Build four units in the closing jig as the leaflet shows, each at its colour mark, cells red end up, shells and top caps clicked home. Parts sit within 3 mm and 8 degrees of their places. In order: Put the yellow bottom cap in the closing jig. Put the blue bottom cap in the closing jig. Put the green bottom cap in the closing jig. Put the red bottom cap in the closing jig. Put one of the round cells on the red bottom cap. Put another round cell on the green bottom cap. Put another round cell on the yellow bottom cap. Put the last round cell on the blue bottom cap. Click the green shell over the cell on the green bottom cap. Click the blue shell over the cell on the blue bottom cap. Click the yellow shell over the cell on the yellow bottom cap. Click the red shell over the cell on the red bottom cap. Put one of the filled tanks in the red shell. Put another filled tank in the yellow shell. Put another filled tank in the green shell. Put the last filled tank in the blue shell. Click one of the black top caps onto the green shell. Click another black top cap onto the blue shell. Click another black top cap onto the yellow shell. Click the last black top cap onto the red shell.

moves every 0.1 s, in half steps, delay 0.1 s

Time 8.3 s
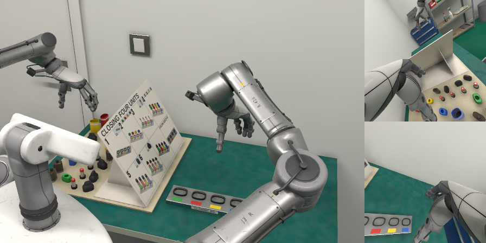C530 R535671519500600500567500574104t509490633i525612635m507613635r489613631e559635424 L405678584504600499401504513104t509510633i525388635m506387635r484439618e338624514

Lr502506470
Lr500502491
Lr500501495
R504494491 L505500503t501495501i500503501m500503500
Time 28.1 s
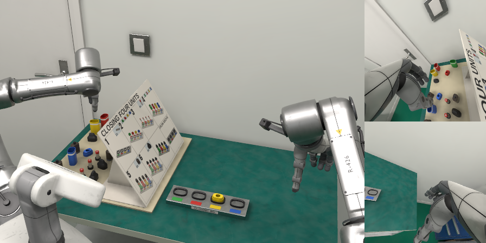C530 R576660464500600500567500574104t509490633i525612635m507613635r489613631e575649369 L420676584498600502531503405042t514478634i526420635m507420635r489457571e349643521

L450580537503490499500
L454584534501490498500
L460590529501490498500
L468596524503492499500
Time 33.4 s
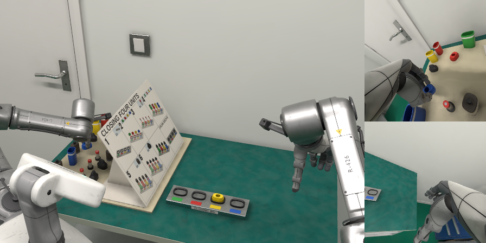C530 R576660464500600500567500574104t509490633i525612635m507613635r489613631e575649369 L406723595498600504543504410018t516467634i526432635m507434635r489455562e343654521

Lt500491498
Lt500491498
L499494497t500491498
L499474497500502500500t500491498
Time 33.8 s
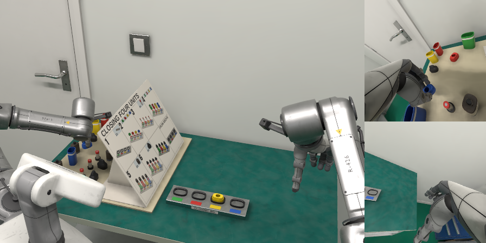C530 R576660464500600500567500574104t509490633i525612635m507613635r489613631e575649369 L406722595498600504543504410019t516467634i525432635m507434635r489454560e343653521

L499450497500504500500t500491498
L502426497500504500500t499491497
L509406494500506500500t499491497
L519398489500508500500t499491497
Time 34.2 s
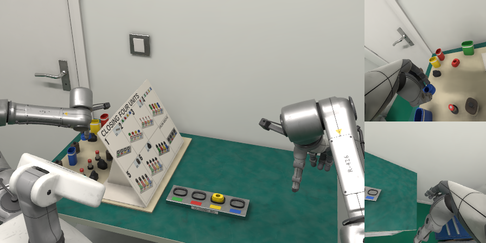C530 R576660464500600500567500574104t509490633i525612635m507613635r489613631e575649369 L406710595499600504540504408018t516467634i525431635m507434635r489454560e342652520

L529396485499508502500t499489498m499506498e517478504
L541402481499508502500t499488497i500505498m499507497e528472509
L550406478500508500500t500487496
L555412474500508500500t499487496i499506498
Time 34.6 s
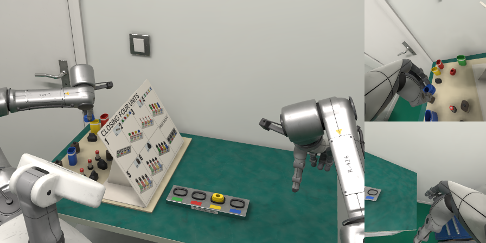C530 R576660464500600500567500574104t509490633i525612635m507613635r489613631e575649369 L414688592499600504534504406018t516467634i526432635m507434635r489454560e344647519

L559418472500508500500t499488497i499505499
L564422468500508500500t499487496
L566426464500508500500t499492498i499503499m500505498
L568430461500508500500t498492498
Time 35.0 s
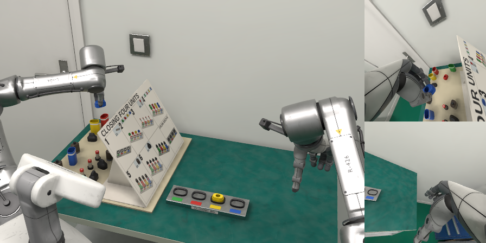C530 R576660464500600500567500574104t509490633i525612635m507613635r489613631e575649369 L427671586499600504528504404018t516467634i526431635m507434635r489454560e352642522

L571434458499508502500t498492498e557464511
L572442451499510502500t498491498e559462508
L575446446500510500500t498491497e558466507
L578452443498512499500t498491497e561468506
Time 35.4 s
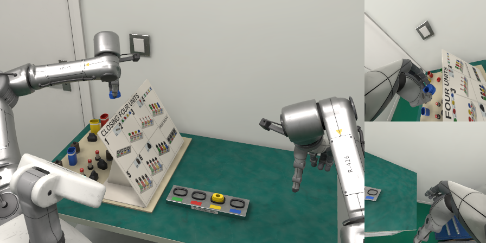C530 R576660464500600500567500574104t509490633i525612635m507613635r489613631e575649369 L443657576499600504521504402018t516467634i525431635m507434635r489454560e364634525

L579460437498512499500t498491497e562470504
L579470434500512500500t498491498e561472502
L577478433500514500500t498491498i500504499e560474499
L578484431498514499500t498489497m500506498e558468492
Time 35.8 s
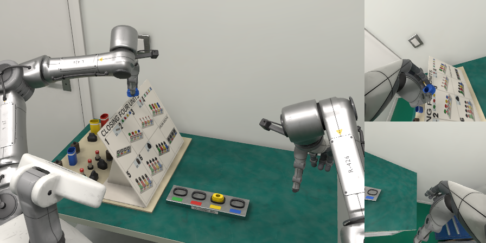C530 R576660464500600500567500574104t509490633i525612635m507613635r489613631e575649369 L460650563499600504513504401018t516467634i525431635m507434635r489454560e376628525

L578492431498514499500t498487497i500505499e556462487
L577500433498516499500t498489497e555470488
L577508433498516499500t498488497m499507497e559482493
L576516435498516499500t498487496e562490497
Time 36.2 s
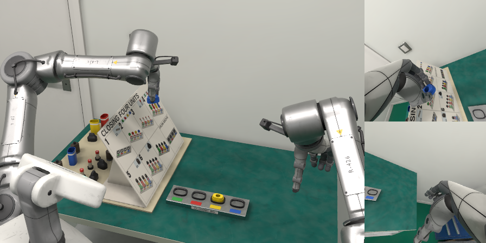C530 R576660464500600500567500574104t509490633i525612635m507613635r489613631e575649369 L478649548500600503501503400018t516467634i526431635m507434635r489454560e389620522

L576522438499516497500t498490497i499504499e563494498
L576534442499518497500t498488497i499505499e564502501
L576542445500518500500t498488496e565506502
L577552452498518499500t498487496i499506498m500508497e567512503
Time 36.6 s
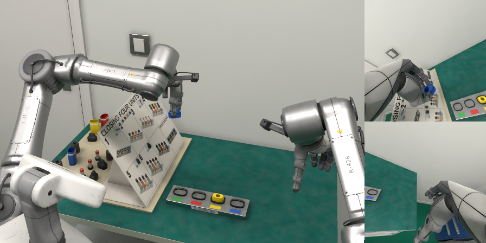C530 R576660464500600500567500574104t509490633i525612635m507613635r489613631e575649369 L495656534500600503488503401018t516467634i526431635m506434635r489454560e402618521

L573558457498518499500t498487496
L568564465498518499500t498487496
L565570473499518497500t497486496
L564576479499518497500t497486496
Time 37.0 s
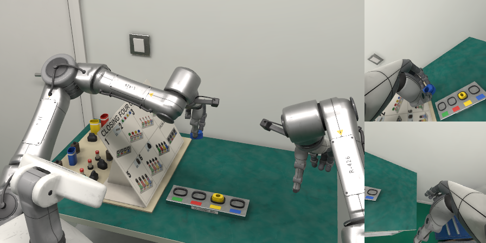C530 R577661464500600500567500574104t509490633i525612635m507613635r489613631e575649369 L512669526500600502475502403018t516467634i526432635m507434635r489454560e416621522

L561578483499518497500t497486496
L558582488499518497500t497486496
L556584491499516497500t497486496
L555588493499516497500t497486496
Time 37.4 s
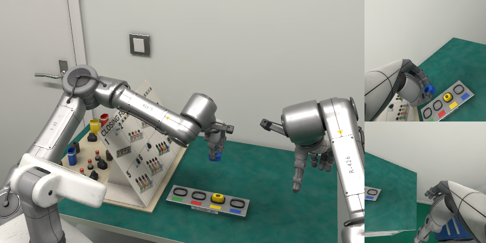C530 R577661464500600500567500574104t509490633i525612635m507613635r489613631e575649369 L526687522501600502462502407018t516467634i526432635m507434635r489454560e428631524

L554590494499516497500t497486496
L552592498499514497500t497487496
L547590502501512498500t497487496
L539586502501510498500t497486496
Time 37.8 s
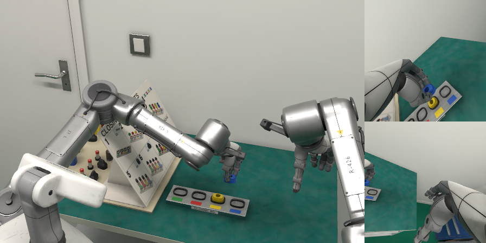C530 R577661464500600500567500574104t509490633i525612635m507613635r489613631e575649369 L539707520501600501452501412018t516467634i526432635m507434635r489454560e439643526

L531578501499508497500t497486496e531552501
L518562502499506497500t497486496e521540501
L505544503501504498500t496487496e509532504
L499524502t496489497i499505499e502520504
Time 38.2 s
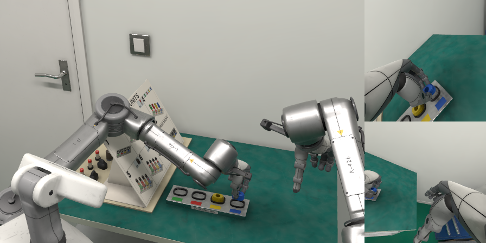C530 R577660464500600500567500574104t509490633i525612635m507613635r489613631e575649369 L545722520501600501448501415018t516467634i526432635m507434635r489454560e446654526

L497512501t496491497i500503499m500506497
Lt496491497
L497500501t496490497
Lt496490498
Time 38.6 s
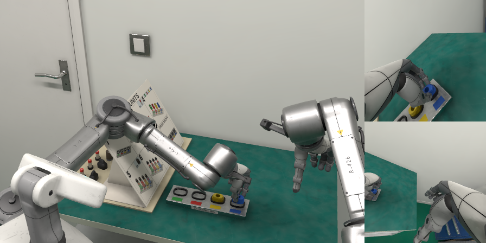C530 R577660464500600500567500574104t509490633i525612635m507613635r489613631e575649369 L545725520501600501447501415018t516467634i526432635m507434635r489454560e446656526

Lt496490498m499506498
Lt496490498i499503500
Lt496490497
Lt496490497
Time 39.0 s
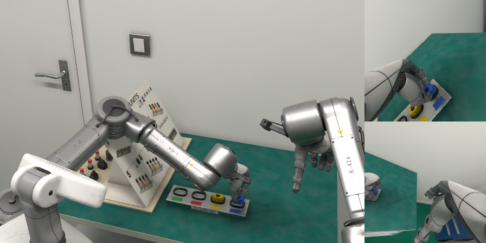C530 R577660464500600500567500574104t509490633i525612635m507613635r489613631e575649369 L545725520501600501447502415018t516467634i526432635m506434635r489454560e446656526

Lt496490497
L494498501t496490498
Lt496490498
Lt496490497
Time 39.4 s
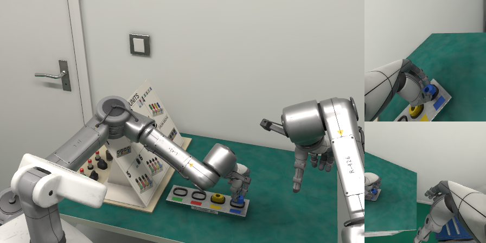C530 R577661464500600500567500574104t509490633i525612635m507613635r489613631e575649369 L545725521501600501447502415018t516467635i526432636m506434635r489454560e446656526

Lt496490497
Lt496490497
Lt496490497
Lt496490497
Lt496490497
Lt496490497
Lt496490497
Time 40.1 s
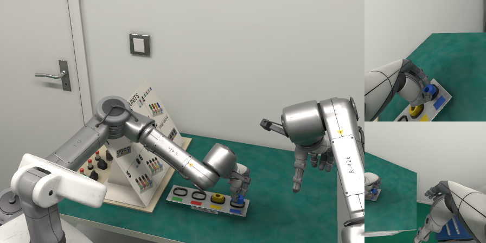C530 R577660464500600500567500574104t509490633i525612635m507613635r489613631e575649369 L545725521501600501447502415018t516467634i526432636m506434635r489454560e446656526

Lt496490497
L497500501t496490497
L499504504502500501500t496490498
L498506506501500503500t496490498
L498506503t496490497
L497508501t496490497m500506498
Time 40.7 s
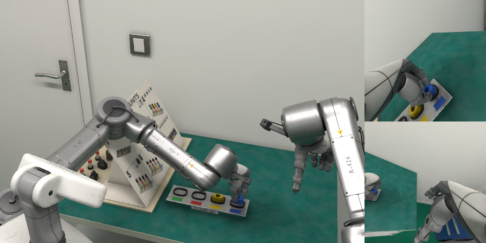C530 R577660464500600500567500574104t509490633i525612635m507613635r489613631e575649369 L545726521500600501447501415018t516467635i526432636m506434635r489454560e447657526

L497510501t496490497
L497510501t496490497
L497506501t496490497
L497504501t496490497
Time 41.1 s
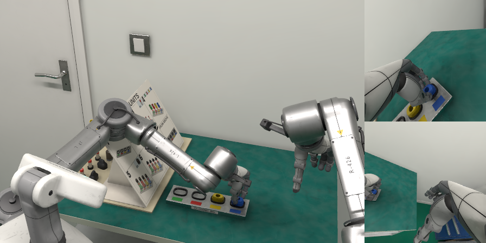C530 R577660464500600500567500574104t509490633i525612635m507613635r489613631e575649369 L545728522500600501447501415018t516467634i526432636m507434636r489454560e447658526

L497502501t496490497
Lt496490497
Lt496490497
Lt496489496i500505498m500506497
Lt496487496i499505498m500507497
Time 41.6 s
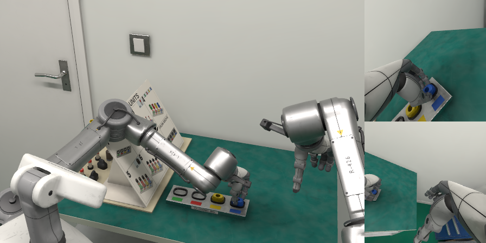C530 R577660464500600500567500574104t509490633i525612635m507613635r489613631e575649369 L545729522500600501447501415018t516467634i526432636m507434636r489454560e447659526

Lt496485496i499505498
L497502498t498492498i499503499m500504498
Lt500499500i500500501m500501500
L497504501t500501500i500499500m500499500
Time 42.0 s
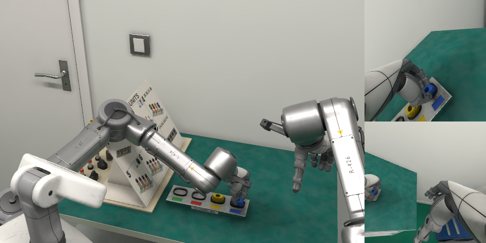C530 R577660464500600500567500574104t509490633i525612635m507613635r489613631e575649369 L545729522500600502447501415018t516467634i526432635m507434635r489454560e447659526

Lt500501500
Lt500501500i500499500m500498500
Lt500501500i500498500
L496490499t499504499i500495500m500495500
L493466500t499509500i500490500m500488500r500502505
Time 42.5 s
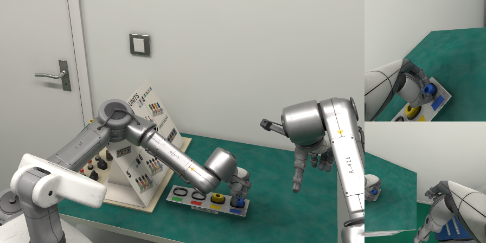C530 R577661464500600500567500574104t509490633i525612635m507613635r489613631e575649369 L545730522500600501447501415022t515470634i526430635m507433635r489454560e447659526

L481440504i500492500m500490500r500503507e483464501
L457426510t499503500i500497500m500495500r500502508e458452509
L435422515r500501506e440452516
L419426521500500500500e422458521
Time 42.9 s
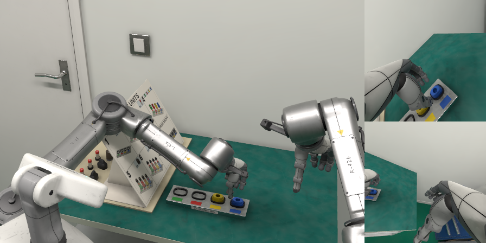C530 R577661464500600500567500574104t509490633i525612635m507613635r489613631e575649369 L541719523500600502447501415040t514477634i526422635m507422635r489457567e442652528

L412432526500498500500r500500502e413462520
L409438527e414466515
L407442525e409468512
L407442525
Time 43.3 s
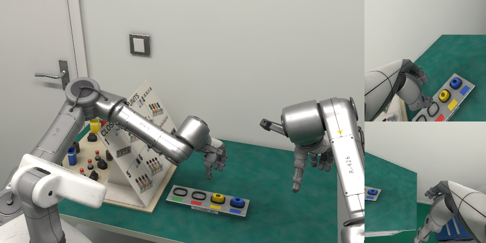C530 R577660464500600500567500574104t509490633i525612635m507613635r489613631e575649369 L523704528501600502448502415038t514476634i526423635m507423635r489457571e422643532

L404442526
L404442526
L407444525500498500500
L407444525e408484488
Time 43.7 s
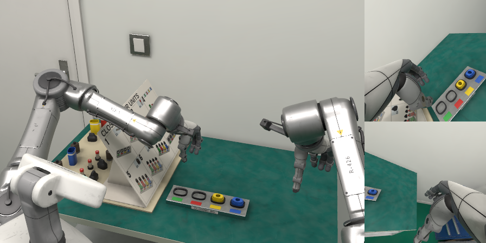C530 R576660464500600500567500574104t509490633i525612635m507613635r489613631e575649369 L502692534501600502448502415038t514476634i526423635m507423635r489457571e400637533

L407444525e409484482
L406444527
L405444529
L405444529
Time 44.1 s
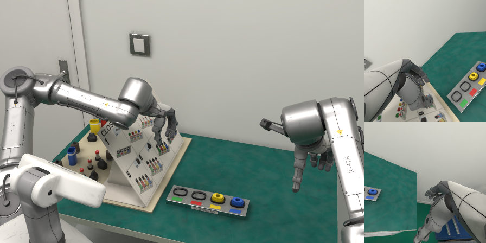C530 R576660464500600500567500574104t509490633i525612635m507613635r489613631e575649369 L482680540502600502449503414038t514476634i526423635m507423635r489457571e378635529

L408444528502498501500
L410444528
L408446528
L404446531
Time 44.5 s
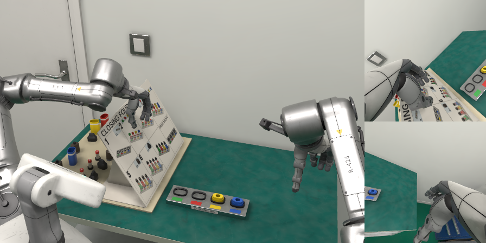C530 R576660464500600500567500574104t509490633i525612635m507613635r489613631e575649369 L462668547502600503449504414038t514476634i526423635m507423635r489457571e359636524

L401456531
L399472530
L403498525
L404530519500498500500
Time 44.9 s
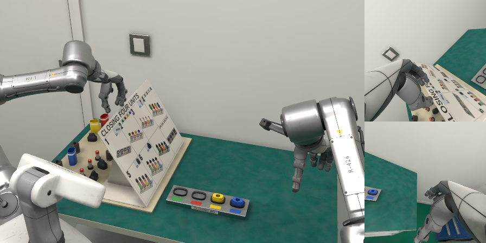C530 R576660464500600500567500574104t509490633i525612635m507613635r489613631e575649369 L441660554502600503449504414038t514476634i526423635m507423635r489457571e343641516

L410556510
L420570505
L431578500e443538449
L436584496e447538446
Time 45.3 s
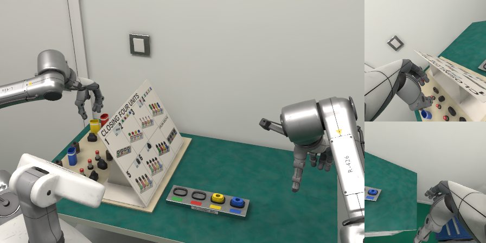C530 R576660464500600500567500574104t509490633i525612635m507613635r489613631e575649369 L422670557502600503450504414038t514476634i526423635m507423635r489457571e327650505

L438586496e452536445
L438590496e456532443
L441592495500498500500e461528443
L445592493
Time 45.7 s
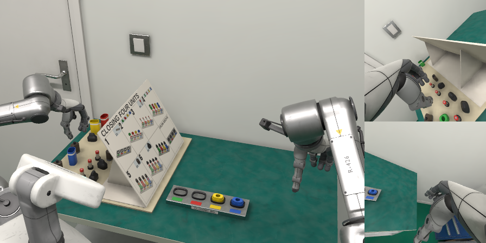C530 R576660464500600500567500574104t509490633i525612635m507613635r489613631e575649369 L408690557502600503450503414038t514476634i526423635m507423635r489457571e316658492

L452592493
L458590494
L470580495e488506475
L484560495e495508492
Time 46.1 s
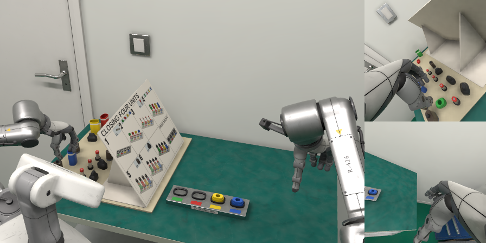C530 R576660464500600500567500574104t509490633i525612635m507613635r489613631e575649369 L397711556502600503450503413038t514476634i526423635m507423635r489457571e310661481

L495538497
L498518499
hold
L499498497
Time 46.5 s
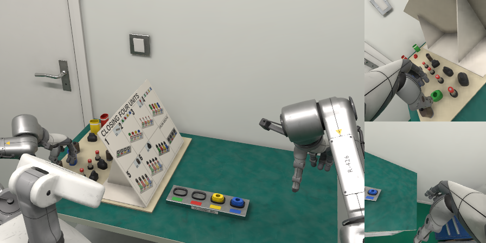C530 R576660464500600500567500574104t509490633i525612635m507613635r489613631e575649369 L395721556502600503450503413038t514476634i526423635m507423635r489457571e309662480

hold
hold
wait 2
L501498498
L502498497
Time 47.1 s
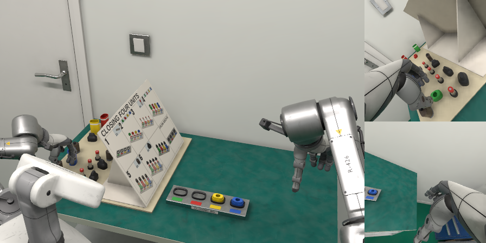C530 R576660464500600500567500574104t509490633i525612635m507613635r489613631e575649369 L395721556502600503451503413038t514476634i526423635m507423635r489457571e309662479

hold
hold
hold
L500512493503500499500
L499526490503498499500
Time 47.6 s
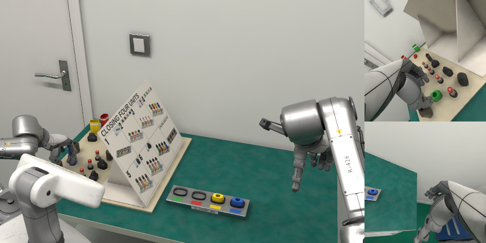C530 R576660464500600500567500574104t509490633i525612635m507613635r489613631e575649369 L395721556502600503451503413038t514476634i526423635m507423635r489457571e309662480

L500534493
L501536496
L499532497
L499524497
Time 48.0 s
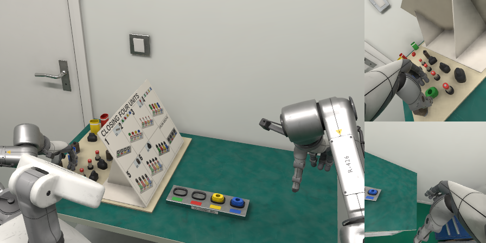C530 R576660464500600500567500574104t509490633i525612635m507613635r489613631e575649369 L395728555502600504451504413038t514476634i526423635m507423635r489457571e310661480

L499512497
hold
hold
L498500499t500499500i500501500m500501500
L497502498t501496500i500504500m500504500
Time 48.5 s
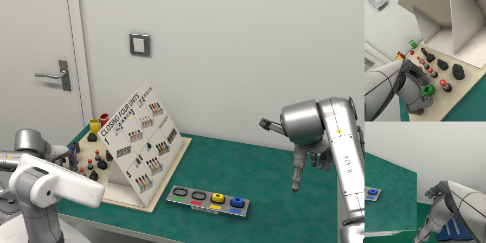C530 R576660464500600500567500574104t509490633i525612635m507613635r489613631e575649369 L395732555502600504451504413038t514476634i526423635m507423635r489457571e310661481

Lm500504500
L498498499t501496500i500504500m500504500
Lt500497500i500504500m500504500
Lt500497500i500504500m500504500
